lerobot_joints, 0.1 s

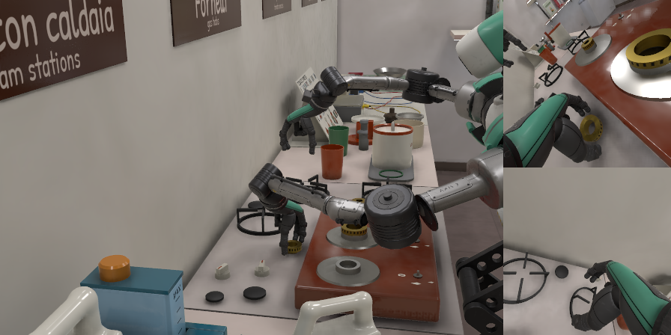R joints 107 53 -85 103 -120 88 -107, 597 -235 189, 0 1 -100, 91 -42 0, 71, tips 15 3 124, 24 90 125, 6 90 125, -10 41 66, -21 39 59. L joints 79 24 -67 65 100 -79 -72, 570 45 21, 1 -1 -100, 26 97 -1, 64, tips 15 -7 124, 24 -86 125, 7 -86 125, -10 -40 66, -21 -39 60. Torso joints 182. Base. Camera 327 1400 644, 23 -93 -29, -97 -23 -3
{"right_j1.pos": 106.8, "right_j2.pos": 53.0, "right_j3.pos": -84.6, "right_j4.pos": 103.0, "right_j5.pos": -120.4, "right_j6.pos": 87.8, "right_j7.pos": -106.7, "right_grip.pos": 74, "right_thumb_x.pos": 14.7, "right_thumb_y.pos": 3.3, "right_thumb_z.pos": 124.3, "right_index_x.pos": 23.8, "right_index_y.pos": 89.9, "right_index_z.pos": 125.4, "right_middle_x.pos": 6.2, "right_middle_y.pos": 89.7, "right_middle_z.pos": 125.1, "right_ring_x.pos": -9.6, "right_ring_y.pos": 40.5, "right_ring_z.pos": 65.9, "right_little_x.pos": -21.2, "right_little_y.pos": 38.6, "right_little_z.pos": 59.4, "left_j1.pos": 78.6, "left_j2.pos": 24.0, "left_j3.pos": -66.9, "left_j4.pos": 64.8, "left_j5.pos": 100.4, "left_j6.pos": -78.9, "left_j7.pos": -71.8, "left_grip.pos": 66, "left_thumb_x.pos": 14.7, "left_thumb_y.pos": -7.4, "left_thumb_z.pos": 124.3, "left_index_x.pos": 24.0, "left_index_y.pos": -85.9, "left_index_z.pos": 125.4, "left_middle_x.pos": 6.5, "left_middle_y.pos": -85.9, "left_middle_z.pos": 125.4, "left_ring_x.pos": -9.7, "left_ring_y.pos": -40.2, "left_ring_z.pos": 66.2, "left_little_x.pos": -21.2, "left_little_y.pos": -38.9, "left_little_z.pos": 59.6, "t1.pos": 181.9, "forward.pos": 0.0, "left.pos": 0.0, "turn_left.pos": 0.0}

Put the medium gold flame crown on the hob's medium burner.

{"right_j1.pos": 106.8, "right_j2.pos": 53.0, "right_j3.pos": -84.6, "right_j4.pos": 103.0, "right_j5.pos": -120.4, "right_j6.pos": 87.8, "right_j7.pos": -106.7, "right_grip.pos": 74, "right_thumb_x.pos": 14.5, "right_thumb_y.pos": 3.4, "right_thumb_z.pos": 124.3, "right_index_x.pos": 23.8, "right_index_y.pos": 90.4, "right_index_z.pos": 125.3, "right_middle_x.pos": 6.2, "right_middle_y.pos": 90.0, "right_middle_z.pos": 125.1, "right_ring_x.pos": -9.6, "right_ring_y.pos": 40.6, "right_ring_z.pos": 66.0, "right_little_x.pos": -20.9, "right_little_y.pos": 38.6, "right_little_z.pos": 59.4, "left_j1.pos": 78.3, "left_j2.pos": 24.0, "left_j3.pos": -66.9, "left_j4.pos": 64.7, "left_j5.pos": 100.3, "left_j6.pos": -78.7, "left_j7.pos": -72.0, "left_grip.pos": 66, "left_thumb_x.pos": 14.6, "left_thumb_y.pos": -7.5, "left_thumb_z.pos": 124.3, "left_index_x.pos": 24.0, "left_index_y.pos": -85.7, "left_index_z.pos": 125.4, "left_middle_x.pos": 6.5, "left_middle_y.pos": -86.1, "left_middle_z.pos": 125.4, "left_ring_x.pos": -9.8, "left_ring_y.pos": -40.2, "left_ring_z.pos": 65.8, "left_little_x.pos": -20.9, "left_little_y.pos": -38.8, "left_little_z.pos": 59.7, "t1.pos": 181.8, "forward.pos": 0.0, "left.pos": 0.1, "turn_left.pos": 0.0}
